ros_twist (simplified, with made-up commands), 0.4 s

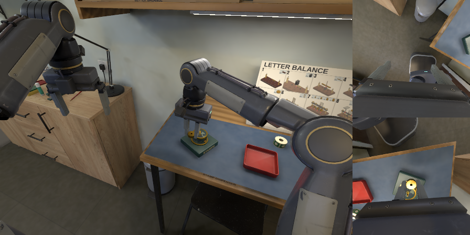R 490 -68 108, 0 0 -100, 46 89 0, 25. L 453 248 236, 0 0 -100, 0 -100 0, 110. Base. Camera 60 -2 499, 80 -2 -60, -3 -100 0

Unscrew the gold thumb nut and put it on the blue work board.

right_twist: {linear: {x: -0.058, y: 0.060, z: -0.071}, angular: {x: 0.00, y: 0.00, z: -0.67}}
right_gripper: {position: 0.019}
left_twist: {linear: {x: 0.000, y: 0.000, z: 0.000}, angular: {x: 0.00, y: 0.00, z: 0.00}}
left_gripper: {position: 0.110}
cmd_vel: {linear: {x: 0.000, y: 0.000}, angular: {z: 0.000}}
